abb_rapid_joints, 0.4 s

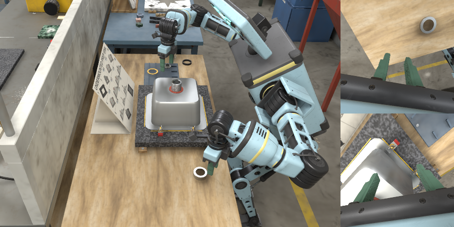R joints 139 35 -89 97 -75 99 94, 517 -164 222, 0 0 -100, -50 -86 0, 80. L joints 149 92 -96 116 98 -108 -6, 371 486 190, 0 0 -100, -53 -85 0, 31. Torso joints 319. Base. Camera 580 1259 1076, -5 -77 -63, -100 4 3
T_ROB_R: MoveAbsJ [139.3,35.4,-88.5,97.5,-75.4,99.1,93.6], vmax, fine, tool0;
T_ROB_R: g_MoveTo 79.7;
T_ROB_L: MoveAbsJ [149.3,92.0,-96.3,116.4,98.4,-108.1,-6.1], vmax, fine, tool0;
T_ROB_L: g_MoveTo 31.0;
Set_torso [319.3];
Set_base [0.0,0.0,0.0];

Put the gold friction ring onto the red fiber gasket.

T_ROB_R: MoveAbsJ [133.3,47.0,-90.5,96.3,-82.5,96.4,79.9], vmax, fine, tool0;
Set_base [0.1,-0.1,0.0];
